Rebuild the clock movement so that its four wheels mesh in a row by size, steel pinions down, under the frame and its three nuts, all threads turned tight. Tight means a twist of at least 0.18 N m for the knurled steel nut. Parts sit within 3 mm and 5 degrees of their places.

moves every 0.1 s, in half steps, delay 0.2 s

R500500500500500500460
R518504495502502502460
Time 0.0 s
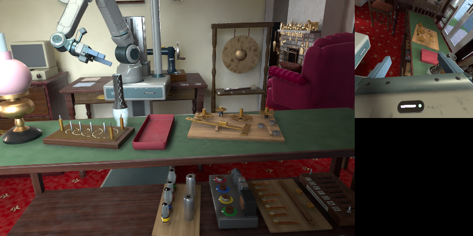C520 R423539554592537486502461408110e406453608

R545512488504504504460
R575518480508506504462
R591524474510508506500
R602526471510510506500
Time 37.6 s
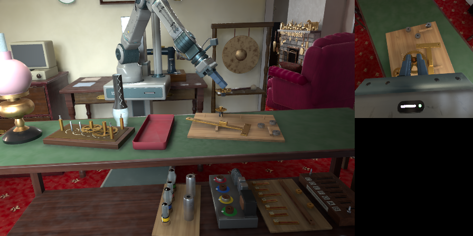C520 R542561503565572474462500407013e464470582

R384486466500524500500
R382484464500522500500
R382482462500522500500e465482512
R384480462500522500500
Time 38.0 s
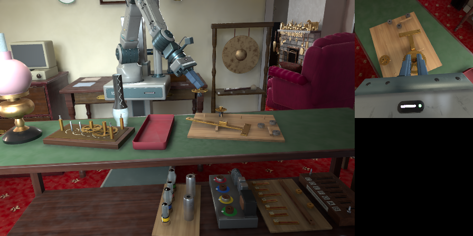C520 R518558497560572464448500415013e453465584

R388476464500522500500
R386476462500522502500
R384476460500524502500
R386476460500524500500
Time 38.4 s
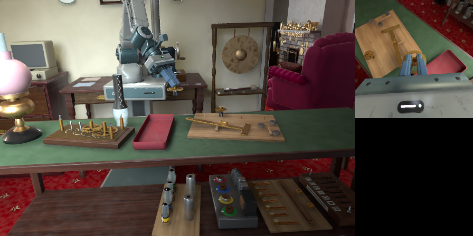C520 R494554489553572455435500424013e447461586

R384476460500524500500
R384478462500522500500
R384484466500522500500
R381488470500522500500
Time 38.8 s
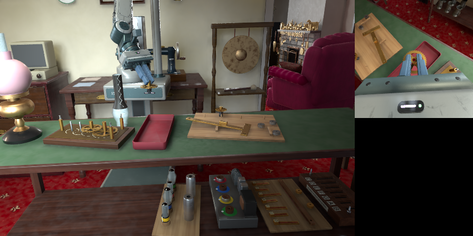C520 R471549481545572447424500435013e441460586

R379498474500522500500
R379508478500524500500
R382526488500524500500
R386540496500524500500
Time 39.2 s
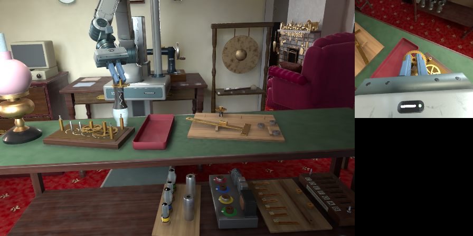C520 R447548475536572441415500448013e435461584

R392554507500522502500
R399562513500522500500e469516478
R413564520500520500500
R429560521500518500500
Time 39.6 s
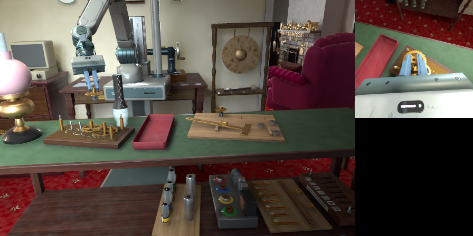C520 R424557475526572436407500462013e428464580

R453542516500512502500
R475524511500506500500
R494508504500502500500
hold
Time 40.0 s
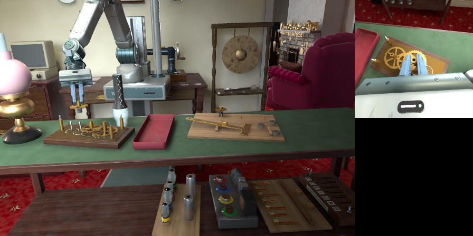C520 R411567478519572433404500473013e424466578

hold
hold
hold
hold
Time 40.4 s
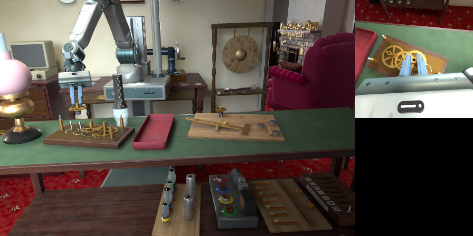C520 R410568479519572433404500473013e424466578

R500520498
R500538496
R500546496
R500536500
R500532502
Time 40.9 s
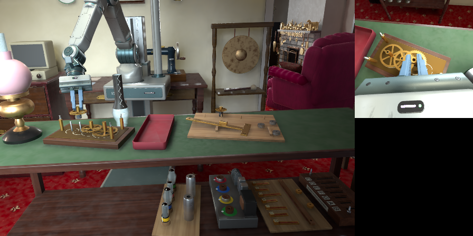C520 R411574478519572433404500473013e423469574

R500530502
R500520500
hold
hold
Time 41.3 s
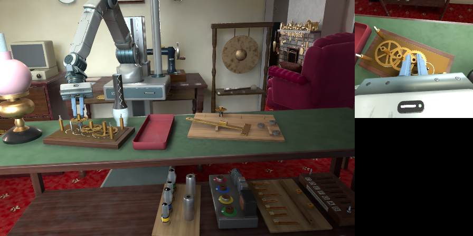C520 R410579478519572433404500473013e422472571

hold
R500514500
R500530500
R500534500
R500524500
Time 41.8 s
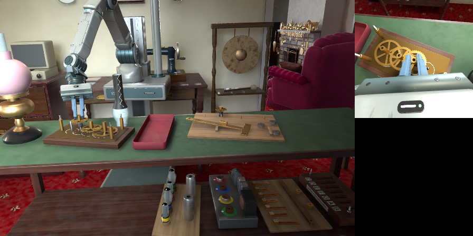C520 R410581478518572433404500473013e422474570

R502512500
hold
hold
R500506500502500500518
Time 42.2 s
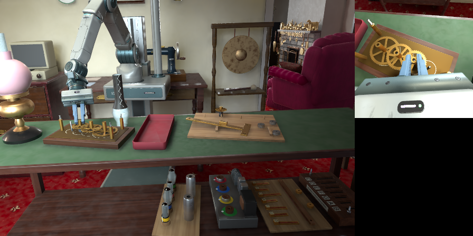C520 R410585478518572433404500473013e422475568

hold
hold
hold
hold
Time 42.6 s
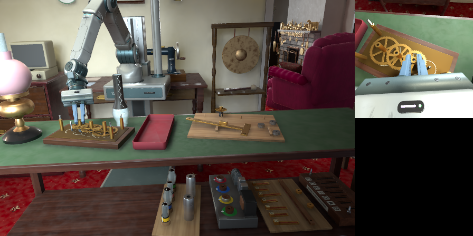C520 R410585478519572433404500473013e422475568

hold
hold
hold
R500500500
hold
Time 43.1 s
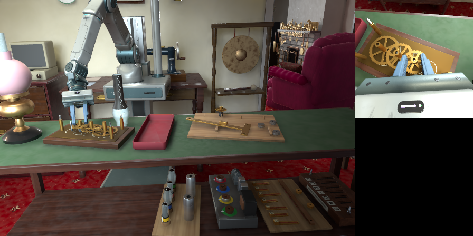C520 R410586478519572433404500473031e422476568

hold
R498470510
R497440516
R503418512
R520422499500498500500
R545428478500490500500
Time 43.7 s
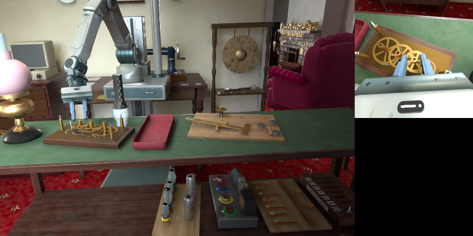C520 R410578480518572433404500474031e422469574

R566430461500482500500
R583438450500476500500
R593446450500476500500
R602452457500476500500
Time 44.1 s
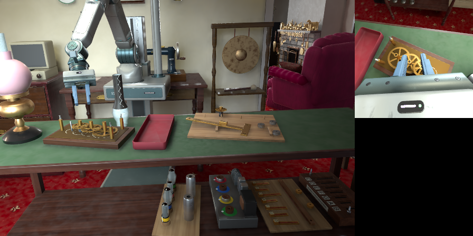C520 R420563475524572435406500466031e427466578

R606454465500476500500
R609460477500476500500
R613468487500476500500
R618478506500474500500e542502504
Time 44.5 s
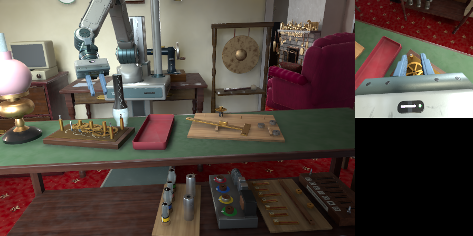C520 R441553467534572440413500450031e435467576

R617488522500474500500
R612498538500474500500
R608506549500476500500
R603514561500476500500
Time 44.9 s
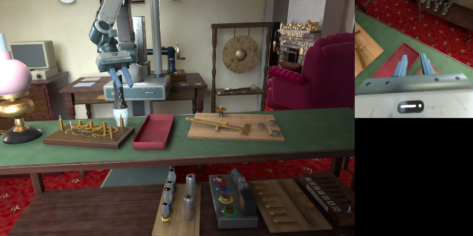C520 R464550469544573447424500435031e442467578

R599520569500476500500
R592526575500474500500
R588528578500474498500
R586530580500474500500
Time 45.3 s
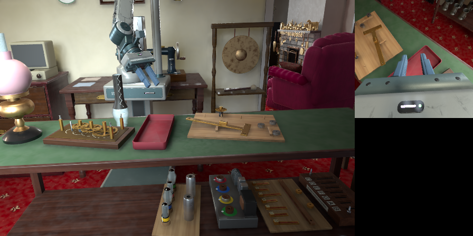C520 R485553481552573456436499423031e446464582

R584530582502476500500
R584532582502476500500
R584534580500476500500
R584536578500474500500
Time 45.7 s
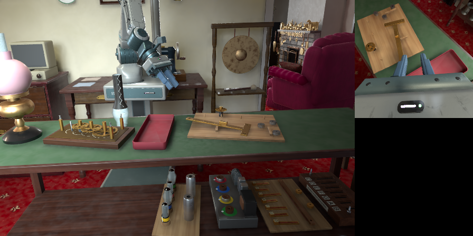C520 R503559498559573466450500413031e448463585

R586538576500474500500
R589538572502474500500
R589538566502476500500e539520488
R587534554500478500500e543522488
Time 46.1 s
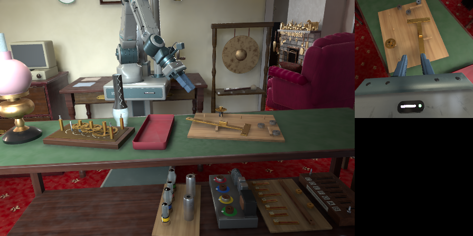C520 R520566514564573477466499406031e453465584

R580528544500480500500
R555516529500486500500
R529508513
R510500504500498498500
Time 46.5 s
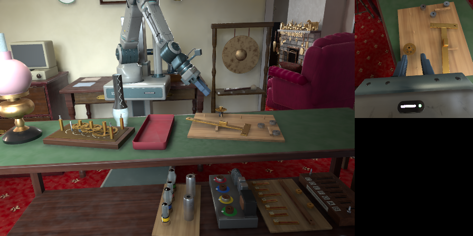C520 R537573524567573487481500402031e461469582

R504500502
R500500500
hold
R500504498
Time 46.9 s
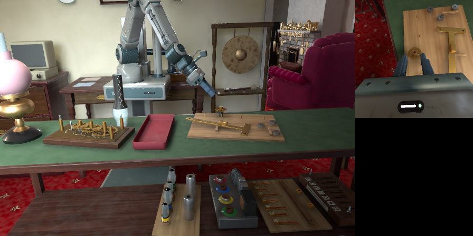C520 R540573525567573488483500402031e461469581

R508522496
R518540495
R528548495
R530544493
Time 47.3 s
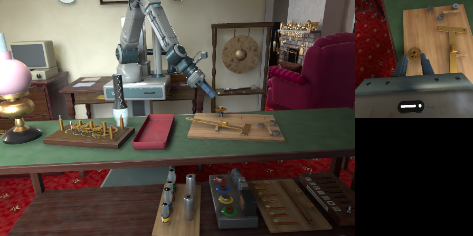C520 R541577525567573488483500401031e462472579

R528534495
R522526495
R518520497
R514516499
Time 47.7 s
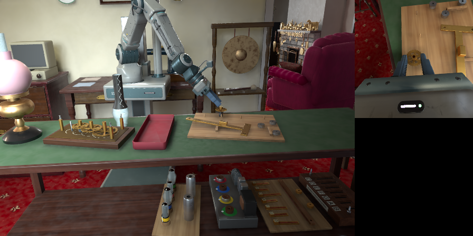C520 R547585523567573488483500402031e466479574

R508508498
hold
hold
R500500500500500500469
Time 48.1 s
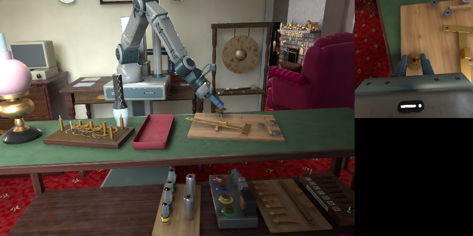C520 R549587523567573488483500402031e467481573

hold
hold
hold
hold
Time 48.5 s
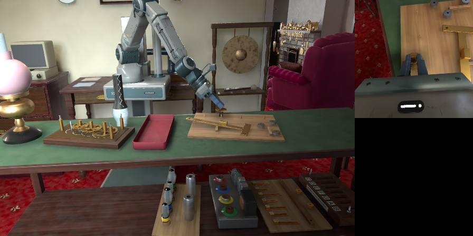C520 R549587523567573488483500402013e467481573

hold
R500494500
R500486500
R500476500
R498466500
R500448500
R500430500
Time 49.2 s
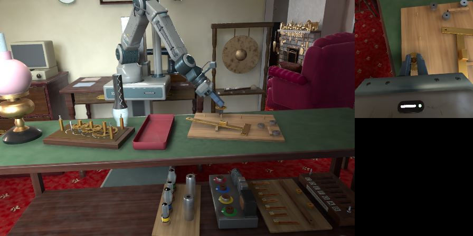C520 R549583523567573488483500402013e467478575

R496416498
R486412495
R461422486500506500500
R433440475500514500500
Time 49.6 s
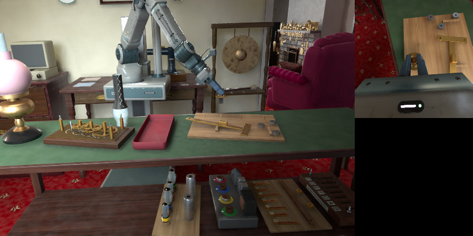C520 R548568523568573488483500402013e466470583

R410464462500520500500
R400480453500522500500
R396488447500524500500
R397488443500524500500
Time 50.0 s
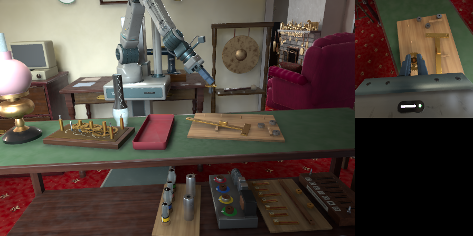C520 R532559516566573480471500404013e458463588

R399486441500526500500
R401486439500526500500
R401486437500524502500
R401484437500524502500e484498495
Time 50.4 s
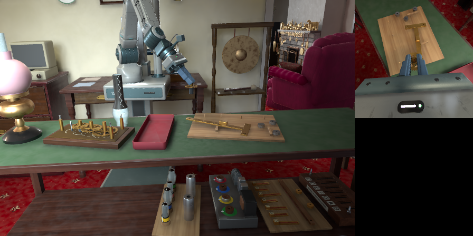C520 R511556504561573469454500411013e451461588

R401484437500526500500e484500495
R401484437500526500500
R399486439500524500500
R397488441500524500500
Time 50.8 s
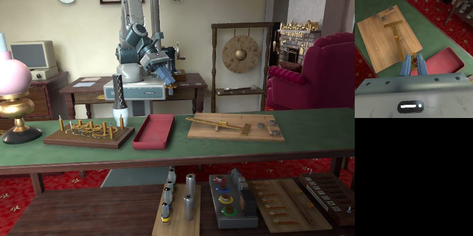C520 R491553491555573459440500420013e447461587

R395488445498526500500
R392490449500526500500
R390492455500526500500
R390496461500524500500
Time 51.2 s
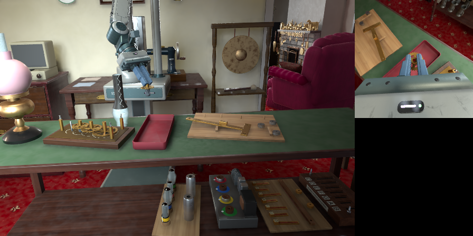C520 R470551480547573450427500432013e442462584

R388500466498524502500
R385504474500524502500
R383512484500526500500
R384518494500526500500
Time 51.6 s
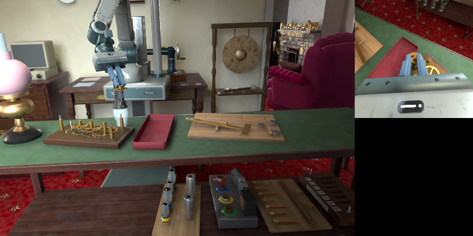C520 R447551473537573443416500445013e437464581

R386528504500526500500
R389534513500524500500e472506493
R391538521500524500500
R397542527500524500500
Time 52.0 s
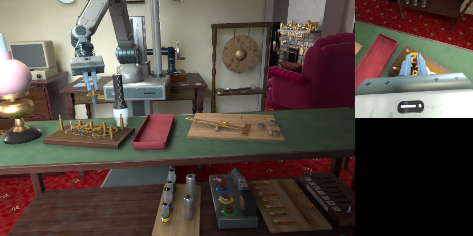C520 R424556473527573437408500461013e430465579

R408540532500522500500
R424536530500520502500
R449524522500514502500
R473514513
